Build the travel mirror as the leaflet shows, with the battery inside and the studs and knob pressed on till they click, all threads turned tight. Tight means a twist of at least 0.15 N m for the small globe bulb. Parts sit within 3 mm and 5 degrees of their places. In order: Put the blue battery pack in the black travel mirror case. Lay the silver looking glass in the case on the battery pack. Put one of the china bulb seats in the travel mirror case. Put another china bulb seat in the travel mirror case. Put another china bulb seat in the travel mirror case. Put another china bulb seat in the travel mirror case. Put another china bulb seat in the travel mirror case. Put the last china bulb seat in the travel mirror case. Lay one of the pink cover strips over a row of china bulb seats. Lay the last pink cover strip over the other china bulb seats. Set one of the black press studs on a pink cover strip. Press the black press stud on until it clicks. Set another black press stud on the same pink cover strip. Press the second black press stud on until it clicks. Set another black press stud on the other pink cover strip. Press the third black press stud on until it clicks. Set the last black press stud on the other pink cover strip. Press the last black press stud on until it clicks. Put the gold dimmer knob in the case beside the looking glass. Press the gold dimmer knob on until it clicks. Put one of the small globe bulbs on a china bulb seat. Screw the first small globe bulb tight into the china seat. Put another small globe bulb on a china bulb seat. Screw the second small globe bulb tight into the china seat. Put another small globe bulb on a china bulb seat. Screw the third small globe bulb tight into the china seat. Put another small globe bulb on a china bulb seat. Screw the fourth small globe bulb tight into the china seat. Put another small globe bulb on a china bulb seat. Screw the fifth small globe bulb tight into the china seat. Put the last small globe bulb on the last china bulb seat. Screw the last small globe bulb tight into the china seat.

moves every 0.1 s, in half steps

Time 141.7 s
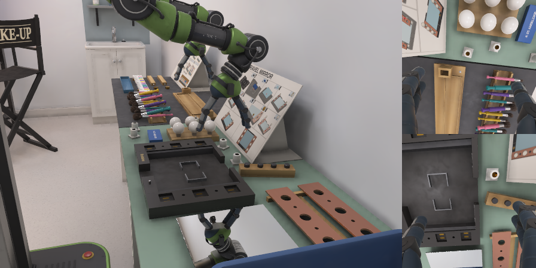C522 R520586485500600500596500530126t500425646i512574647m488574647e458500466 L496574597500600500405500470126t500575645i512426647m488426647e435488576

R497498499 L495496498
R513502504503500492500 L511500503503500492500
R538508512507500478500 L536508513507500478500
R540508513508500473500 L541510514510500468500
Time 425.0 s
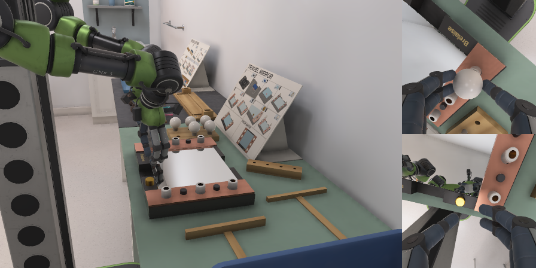C522 R472594447501600500558500419031t500476645i512523646m488523646e411510393 L460602513516597480434526571037t500527645i512472647m488473646e384514531

L505498502502644499500
L504500500502644499500
L504500500502644499500
L504500498499646498500
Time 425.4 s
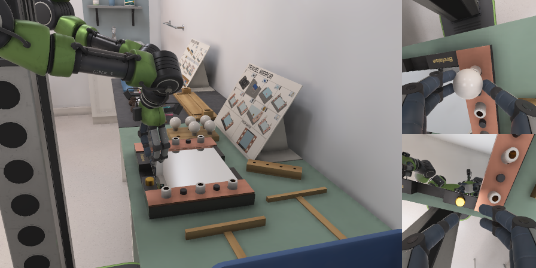C522 R472594447501600500558500419031t500476645i512523646m488523646e411510393 L460602513496597475510525596037t500527645i512472647m488473646e383513533

L504498498499646498500
L503498496499644498500
L503498496501640497500
L503500496499624498500
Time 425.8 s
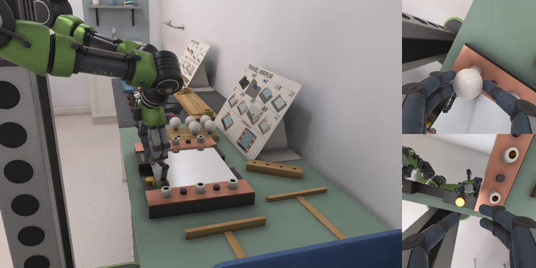C522 R472594447501600500558500419031t500476645i512523646m488523646e411510393 L460602513479597486578525557037t500527645i512472647m488473646e382513533

L503500496499602498500
L501498497499570498500
L501498497499538498500
L499498498497516499500
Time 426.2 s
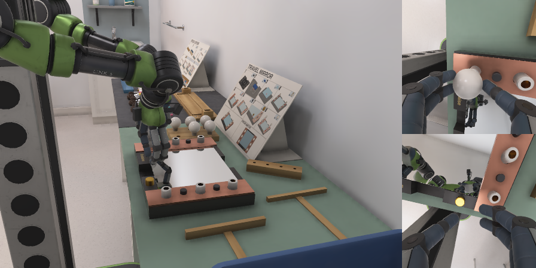C522 R472594447501600500558500419031t500476645i512523646m488523646e411510393 L461602513476597495594525523037t500527645i512472647m488473646e381512533

hold
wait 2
Lt500489497i500510498m500509498
Lt500496499i500503499m500503499
Lt500501500i500499500m500499500
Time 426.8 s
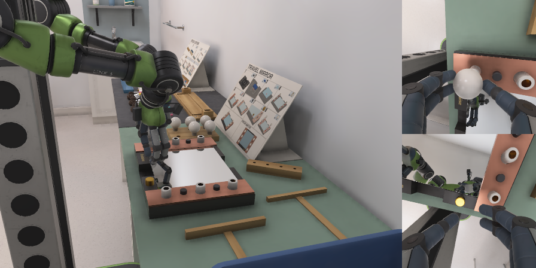C522 R472594447501600500558500419031t500476645i512523646m488523646e411510393 L461602513476597495594525522038t500528645i512472647m488472646e380512532

Lt500502500i500498500m500498500
Lt500503500i500497500m500497500
Lt500503500i500496500m500496500
Lt500505500i500495500m500495500
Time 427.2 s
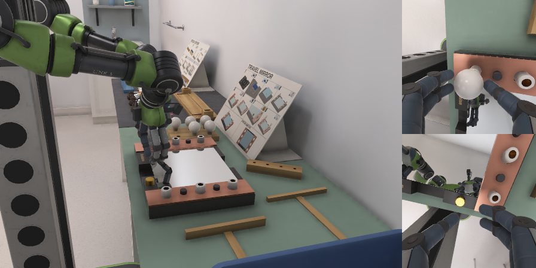C522 R472594447501600500558500419031t500476645i512523646m488523646e411510393 L460602513476597495594525521045t500531645i512469647m488469646e380512532

Li500497500
Li500498500m500498500
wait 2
L500496500
L500490500
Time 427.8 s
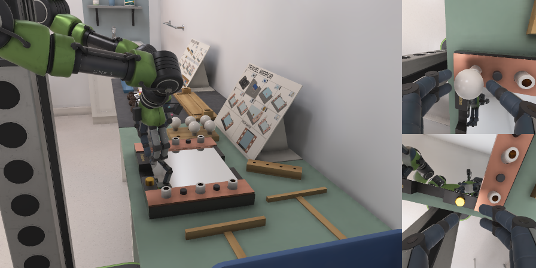C522 R472594447501600500558500419031t500476645i512523646m488523646e411510393 L460602513476597495594525521051t500535645i512466647m488466646e380512532

L500482500
L500474500
L507462505500498500500
L519452515500494500500
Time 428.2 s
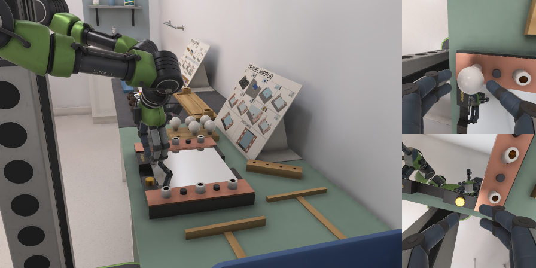C522 R472594447501600500558500419031t500476645i512523646m488523646e411510393 L461598513476597495594525522051t500535645i512466647m488466646e379511532

L544454536500484500500
L570464556500472500500
L593476573500458500500
L606484587500446500500
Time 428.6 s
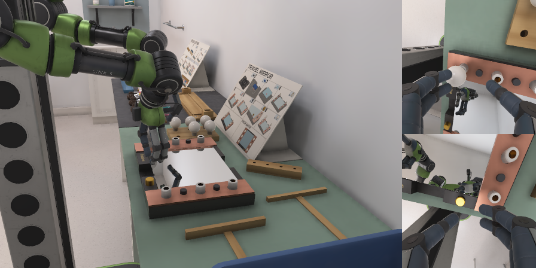C522 R471594447501600500558500419031t500476645i512523646m488523646e411510393 L471591521477597491590525535051t500535645i512466647m488466646e384514523

L613492595500438500500
L615498598501434502500
L614506596501434502500
L609514592501436502500
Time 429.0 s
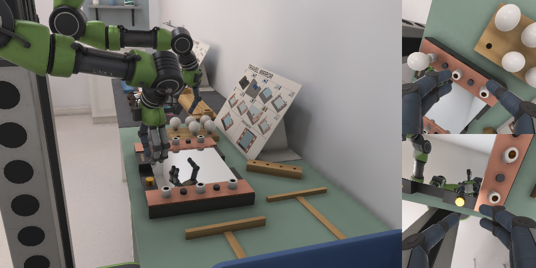C522 R472594447501600500558500419031t500476645i512523646m488523646e411510393 L487591535481597483575526561051t500535645i512466647m488466646e404520518

L601520585502442499500
L591522574502450499500
L576526564502462499500
L561528552502472499500
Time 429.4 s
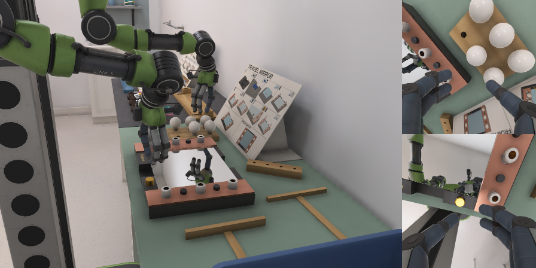C522 R472594447501600500558500419031t500476645i512523646m488523646e411510393 L505594549487596477550527582051t500535645i512466647m488466646e424522523

L542532537502484499500
L527532522502492499500
L512522510
L505510504
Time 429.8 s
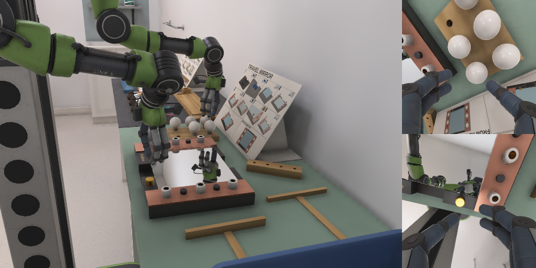C522 R472594447500600500558500419031t500476645i512523646m488523646e411510393 L512600555489596476542526587051t500535645i512466647m488466646e432521526

hold
hold
hold
L497516499
L498534501
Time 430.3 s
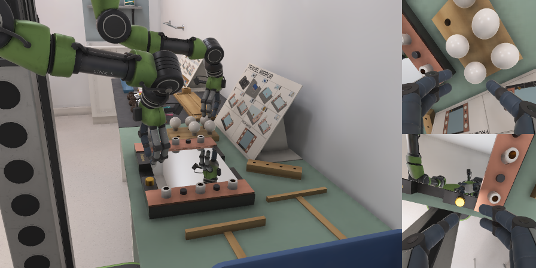C522 R472594447501600500558500419031t500476645i512523646m488523646e411510393 L512601555489597477542526587051t500535645i512466647m488466646e432521526

L498548501500498500500
L501550502
L500544500
L500534500500500500500
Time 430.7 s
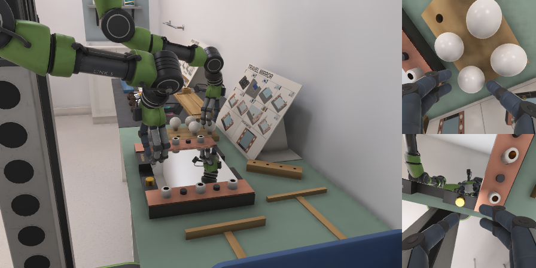C522 R472594447501600500558500419031t500476645i512523646m488523646e411510393 L513609555489597476541526587051t500535645i512466647m488466646e435520527

L497520499
hold
hold
hold
Lt500496500i500504500m500504500
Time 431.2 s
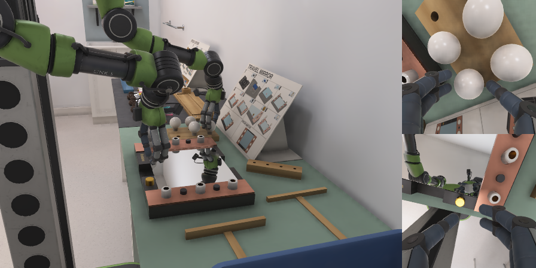C522 R472594447501600500558500419031t500476645i512523646m488523646e411510393 L513612555489597476541526587051t500535645i512466647m488466646e436520527

Lt500495500i500505500
Li500505500m500505500
Lt500495500i500505500m500505500
Lt500495500i500505500m500505500
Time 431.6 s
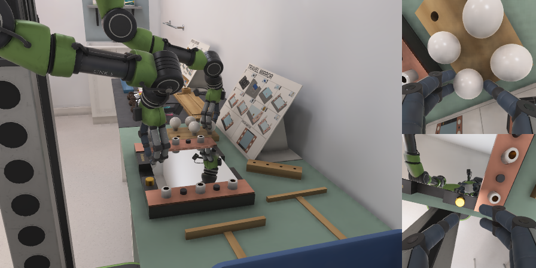C522 R472594447500600500558500419031t500476645i512523646m488523646e411510393 L513612555489597476541526587041t500529645i512471647m488472646e436520527

Lt500499500i500505500m500505500
Lt500498500i500502500m500501500
Lt500494498i500504498m500503499
Lt500490497i500506498m500505498
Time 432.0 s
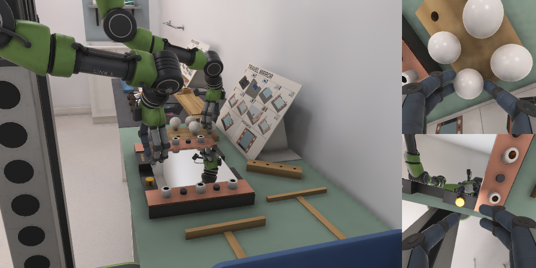C522 R472594447501600500558500419031t500476645i512523646m488523646e411510393 L513612555489597476541526587039t500529645i512472647m488473646e436520527

Lt500489497i500507498m500506498
Li500508499m500507499
L498492501t500491498i500508498
L498484501
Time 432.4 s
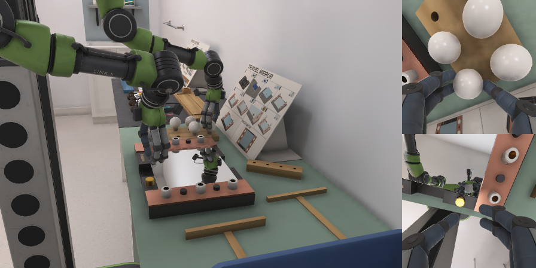C522 R472594447500600500558500419031t500476645i512523646m488523646e411510393 L513611556489597476541526587038t500528645i512472647m488473647e436520527

L498474501i500509498m500508498
L498466496500498500500
L494456488500486500500
L489450474500472500500
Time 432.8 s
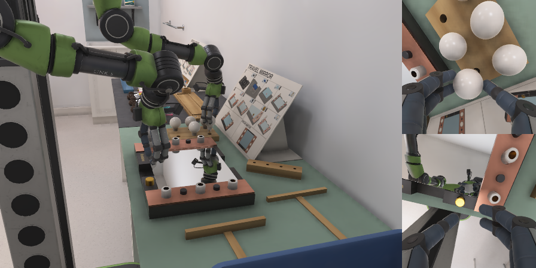C522 R472594447500600500558500419031t500476645i512523646m488523646e411510393 L512606555490597476537526589038t500528645i512473647m488473646e434521526

L484450461500450500500
L479456448500430500500
L479464443500416500500
L478470441500412500500
